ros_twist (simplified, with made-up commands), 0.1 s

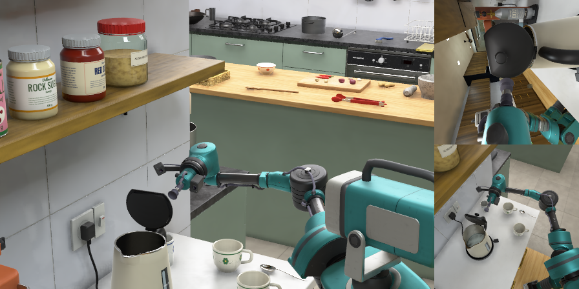R 310 -530 290, 64 74 -21, 2 -28 -96, 40. Camera 668 1024 949, -27 -91 -32, -96 29 1

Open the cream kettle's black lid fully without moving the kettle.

twist: {linear: {x: -0.104, y: -0.049, z: 0.106}, angular: {x: -0.24, y: 0.20, z: -0.01}}
gripper: {position: 0.040}
